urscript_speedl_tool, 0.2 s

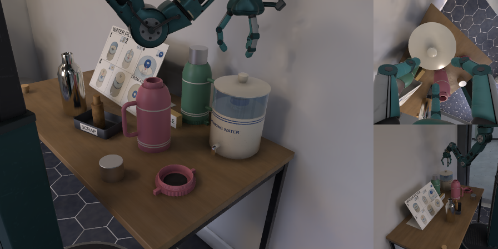R 164 230 880, 1 100 0, -64 1 -76, 74, tips 0 -45 153, 39 23 152, -40 23 152. Base. Camera 571, 2 48 87, 100 -4 0

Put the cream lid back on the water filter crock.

speedl(in_tool([-0.012, 0.027, -0.033, -0.01, -0.03, -0.07]), a=5)
rq_move(126)
set_thumb([0.000, 0.000, 0.000])
set_index([0.000, 0.000, 0.000])
set_middle([0.000, 0.000, 0.000])
set_base([0.000, 0.000, 0.00])
